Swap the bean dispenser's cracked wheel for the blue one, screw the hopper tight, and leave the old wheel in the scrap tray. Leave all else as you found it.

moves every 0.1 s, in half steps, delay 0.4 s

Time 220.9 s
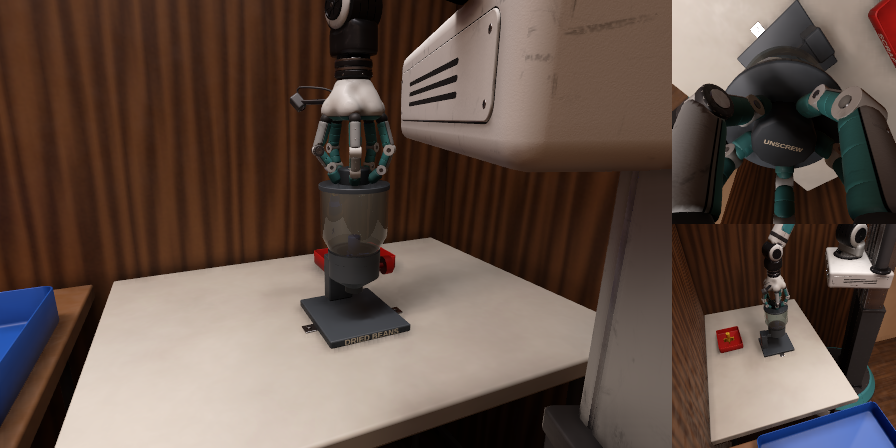C516 R507525415500600500599500517046t500469646i529490646m519525647r482526646l470491646e544384361

R503500499500522500500
R503500499499522502500
R503500499499520502500m472471474l538508475
R503500499500516500500
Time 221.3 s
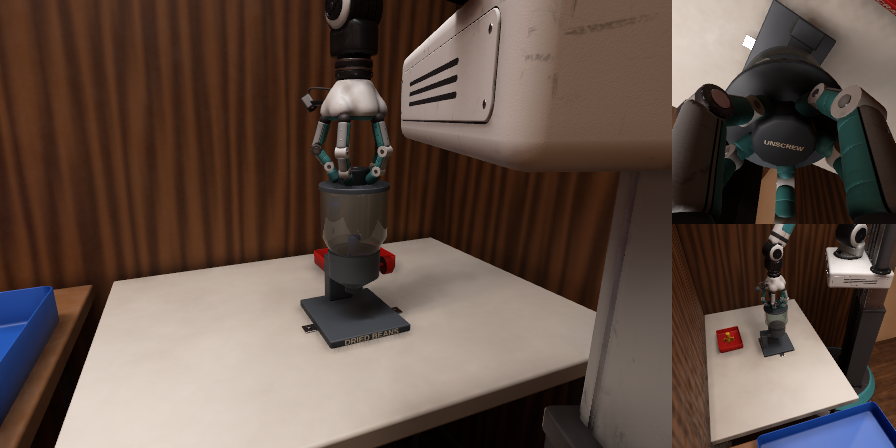C516 R507525415500600500599500490046t500470646i529490646m519524647r483526646l470492646e544384362

R503500499500512500500
R503500499500510500500
R503500499500510500500i466516476r518464475l539507475
R503500499500510500500
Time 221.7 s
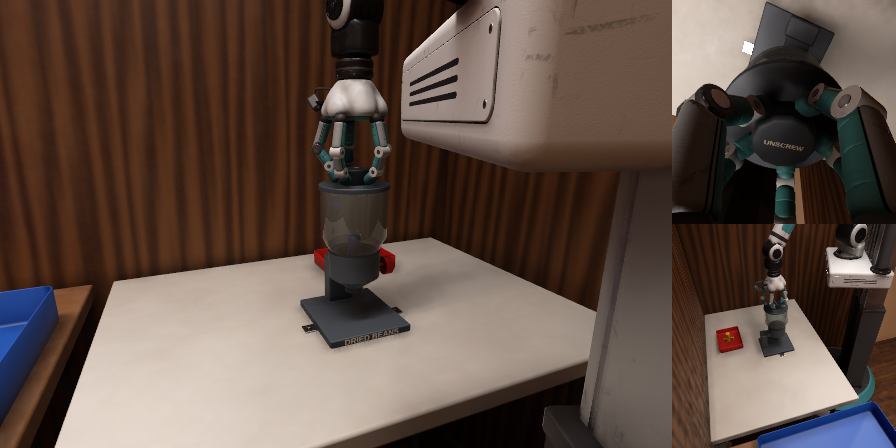C516 R507525415500600500598500478046t500470646i529489646m519524646r483526646l470492646e544384362

R503500499500510500500
R503500499500516500500
R503500499500520500500i466517476m471472474r517464475l539506475
R503500499499518502500
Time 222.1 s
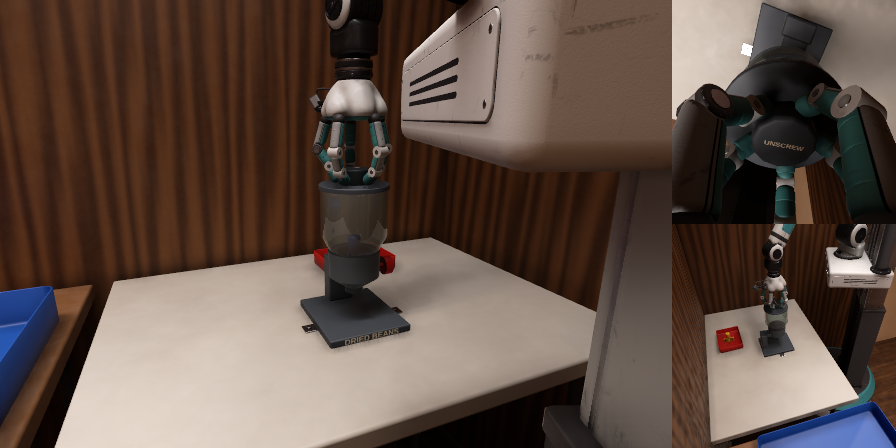C516 R507525415500600500596500474046t500470646i529489646m519524646r483526646l470492646e544384362

R503500499499514502500i466519476m468474474r514463475l539503475
R503502499500500500500
Ri467521476m467475474r513462475l539501475
hold
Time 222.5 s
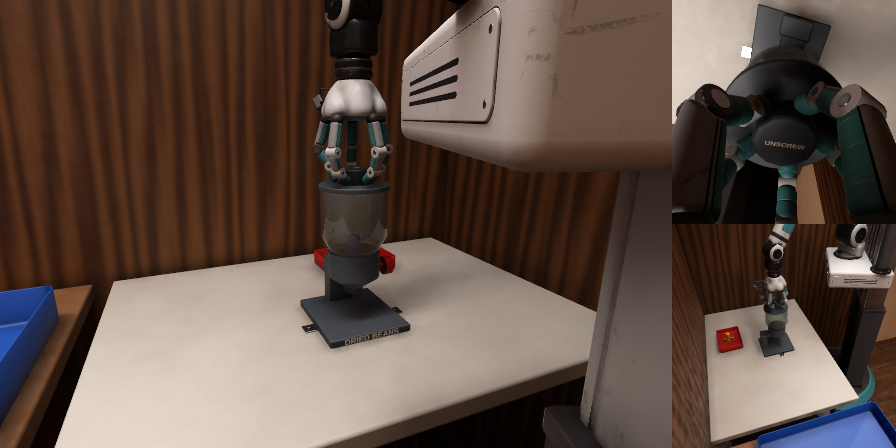C516 R507525414500600500594500467046t500470646i529488646m522523646r486527646l471493646e544384362

hold
hold
Rt500523488i470516481m473477480r513468480l534504480
Rt500509496i488507495m489491495r505487495l514501495
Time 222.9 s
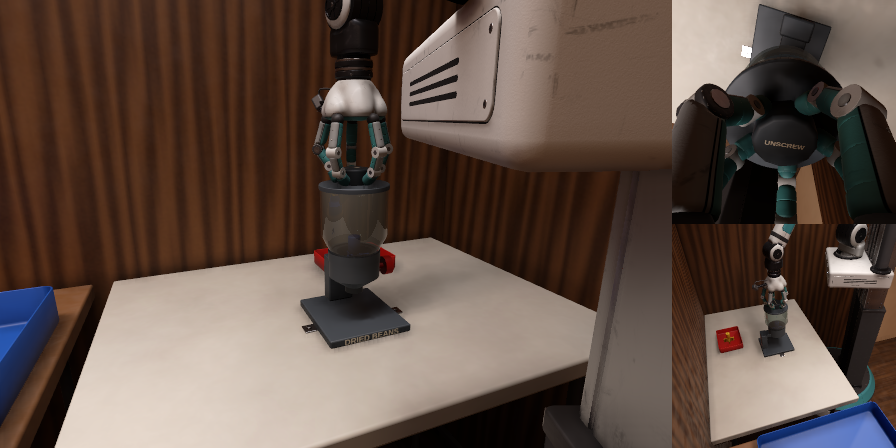C516 R507525414500600500595500469046t500469646i529488646m521523646r485526646l471492646e544384361

Rt500499500i500500501m500500501r500500501l500500501
R503502499500504500500i500501500m500501500r499500500l500499500
Ri500501500r499500500l500499500
Rt500500499i500501499m499501499r499500499l500499499
R501500498t500498499i502500499m500502499r498501499l499499499
R501488498t500494499i506500499m502506499r495504499l494497499
R502470501t500490500i511499500m504511500r492507500l490495500
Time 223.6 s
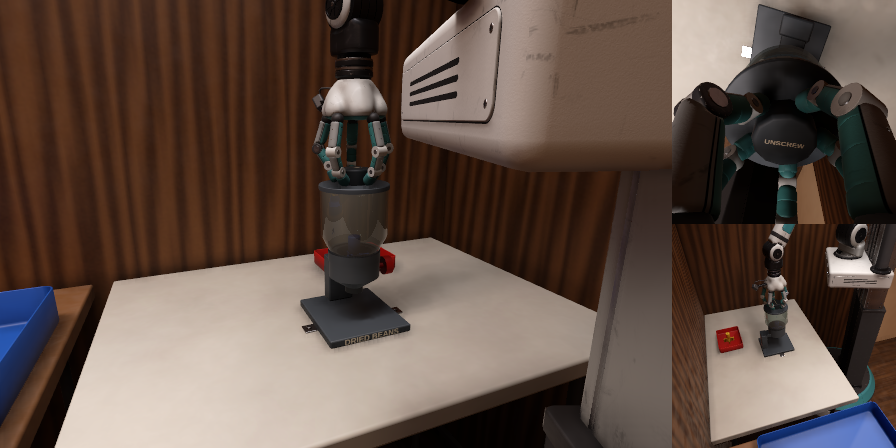C516 R507525414500600500595500468050t500467647i531487647m523524647r484528647l469492647e544384361

R503452499t500489500i512498500m505511500r491508500l489495500
R504436497t500489500i511498500m505510500r491508500l489495500
R507424490t500490500i510497500m505509500r492509500l489496500
R510418483t500489500i511497500m506509500r493509500l489496500
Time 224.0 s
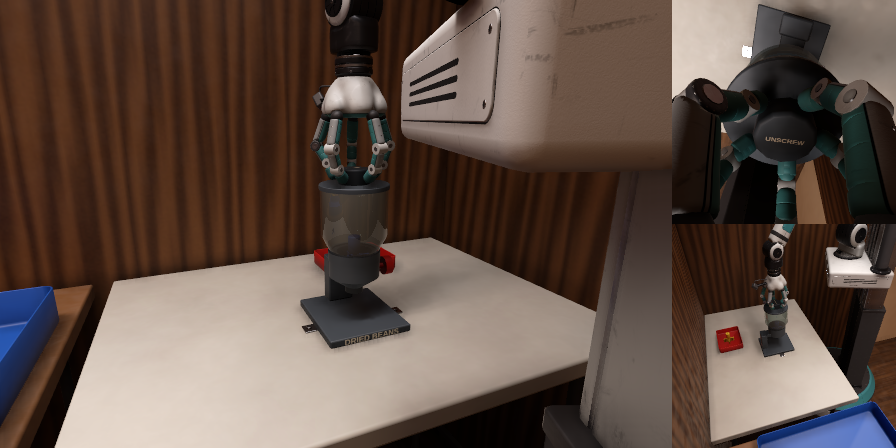C516 R507522414500600500595500467061t500461646i536487646m524530646r480532646l464490646e545383360

R515422474t500491500i509497500m505508500r494508500l491497500
R517434470
R518450473m502503500
R514464480i501500500
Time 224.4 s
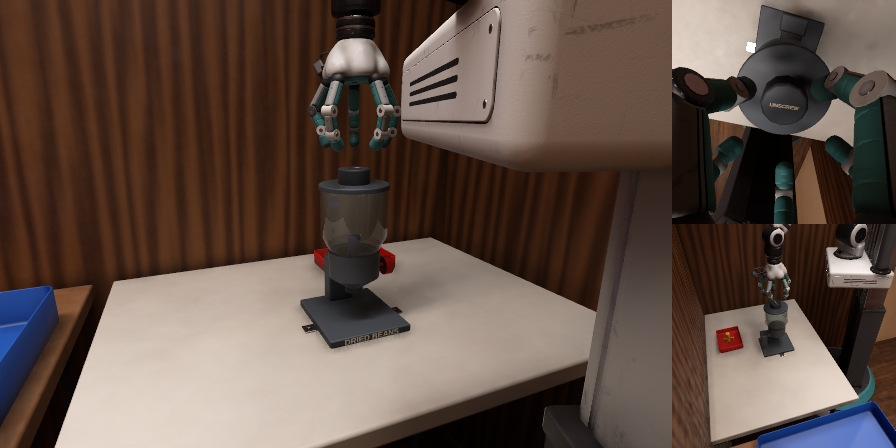C516 R508506413500600500595500467087t500448646i549484646m530542646r470542646l451484646e552378349

R508482488
hold
hold
hold
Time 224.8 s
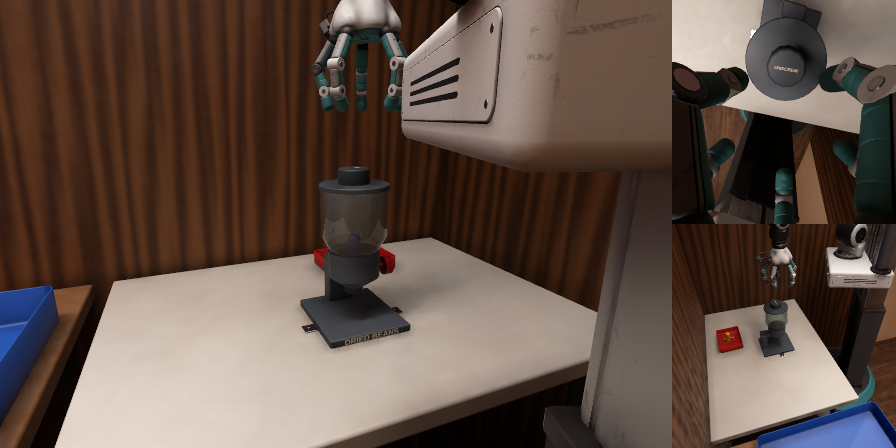C516 R511494407500600500595500467099t500442646i555482646m534547646r466547646l446483646e560374339

hold
hold
hold
hold
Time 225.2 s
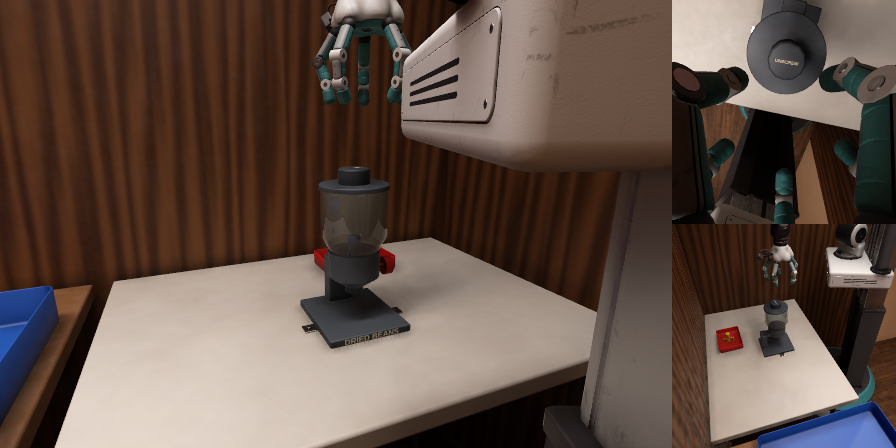C516 R511494407500600500595500467099t500442646i555482646m534547646r466547646l446483646e560374338

hold
hold
hold
hold
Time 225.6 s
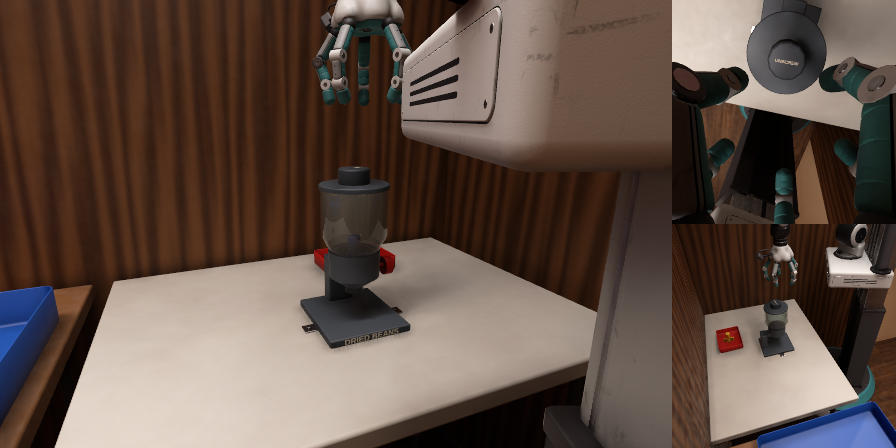C516 R511494407500600500595500467099t500442646i555482646m534547646r466547646l446483646e560374338

hold
hold
hold
hold
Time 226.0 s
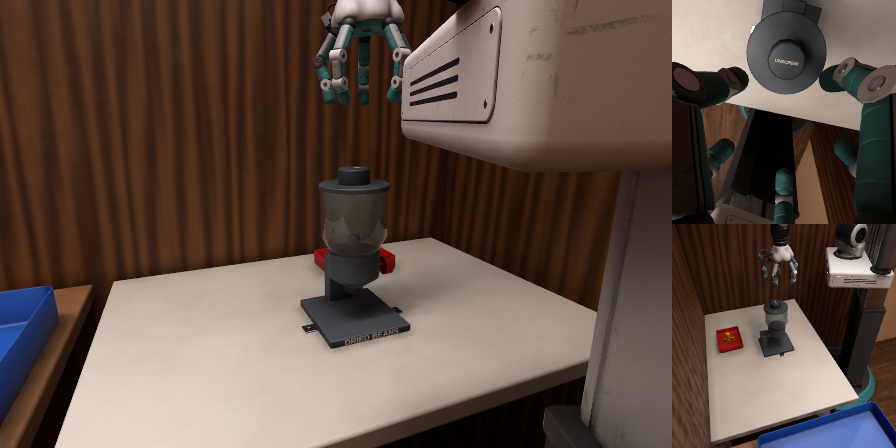C516 R511494407500600500595500467099t500442646i555482646m534547646r466547646l446483646e560374338

done
